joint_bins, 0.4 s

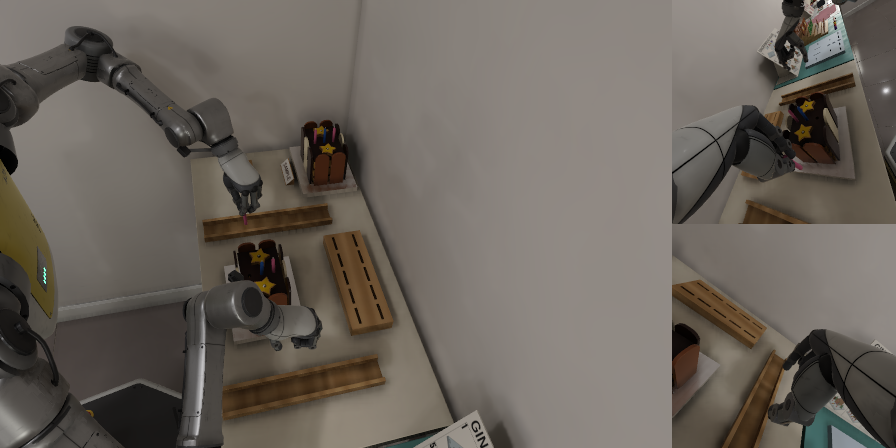R joints 18 37 -45 132 4 -100 69, 509 -198 189, 0 0 -100, 98 -21 0, 38, tips 12 13 134, 16 88 135, 7 47 80, -11 43 71. L joints 44 67 -62 127 68 -45 1, 524 175 215, 1 -2 -100, -38 93 -2, 0, tips 17 -42 135, 26 -57 136, 7 -56 135, -11 -45 65. Torso joints 928. Base. Camera 314 -623 1105, 34 56 -75, 90 -44 8

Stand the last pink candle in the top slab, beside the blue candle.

128 128 128 128 128 128 128 93 128 128 128 128 128 128 128 128 128 128 128 128 146 94 114 124 144 116 93 0 128 128 128 128 128 128 128 128 128 128 128 128 128 128 128 128
